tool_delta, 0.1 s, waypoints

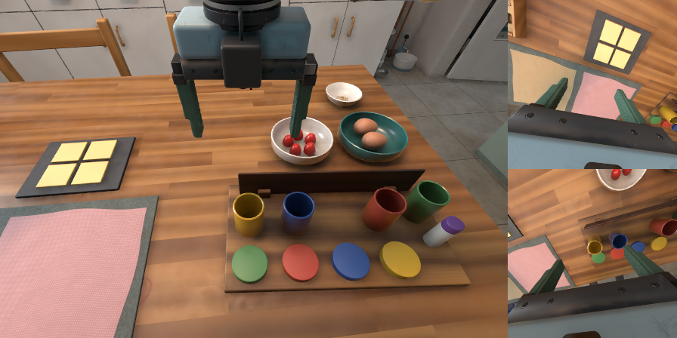R -10 189 230, 0 100 0, 100 0 0, 110. L -437 181 260, 0 100 1, 98 0 19, 87. Base. Head 0 50. Camera 401, 0 77 64, 100 0 0

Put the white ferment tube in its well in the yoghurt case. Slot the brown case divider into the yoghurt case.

R500500500 L501499500 B503476502 E501499
